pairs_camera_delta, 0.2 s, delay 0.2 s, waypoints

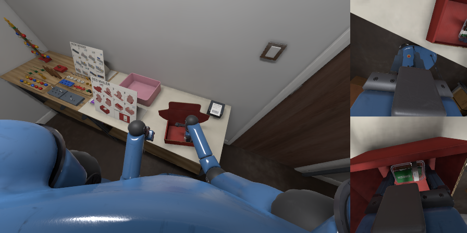R 98 148 887, 0 54 84, -11 84 -53, 81. L -163 137 729, 3 38 93, 99 13 -8, 30. Base. Camera 848, 0 -54 -84

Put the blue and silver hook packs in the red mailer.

R: position x=+0 y=+0 z=+0 grip=+10 | L: position x=+0 y=-1 z=+0 rotation rx=-0.1 ry=-0.2 rz=+0.0 grip=+21 | base forward=+1 left=+0 turn_left=+0.0
